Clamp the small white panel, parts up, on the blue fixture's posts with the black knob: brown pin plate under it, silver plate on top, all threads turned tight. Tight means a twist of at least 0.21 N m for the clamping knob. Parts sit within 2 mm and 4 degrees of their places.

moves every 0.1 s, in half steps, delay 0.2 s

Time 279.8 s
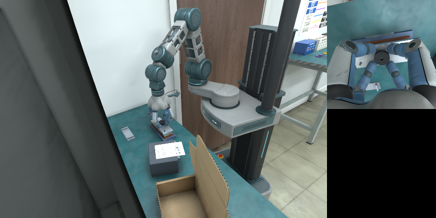C532 R486636440500600500467500405038t500471658i528500657m500528657r472500657e526525480

R500500500500384500500
R500500500500384500500
R500500500500384500500
R500500500500384500500
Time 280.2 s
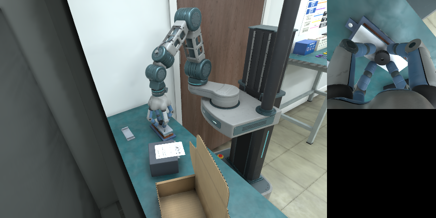C532 R486636440500600500561500420038t500471658i528500657m500528657r472500657e526525480

R500500500500384500500
R500500500500384500500
R500500500500384500500e502506504
R500500500500392500500
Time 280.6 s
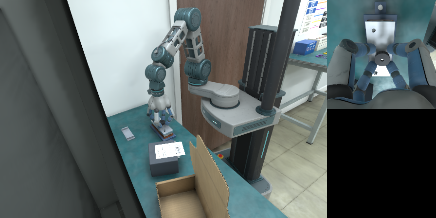C532 R486636440501600500599499484038t500471658i528500657m500528657r472500657e526525479

R501498502498432501500
hold
R500500500
hold
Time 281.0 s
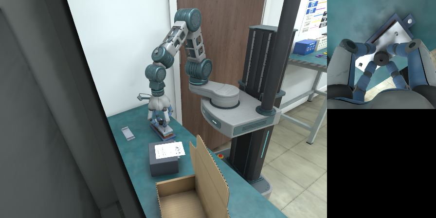C532 R486636440500600500584500554038t500471658i528500657m500528657r472500657e526526480

Rt500506500i495500500m500495500r504500500
R500500500500504500500
R500500500500510500500t500506499i495500500m500495500r504500500
R500500500500514500500t500506500i495500500m500501500r499500500
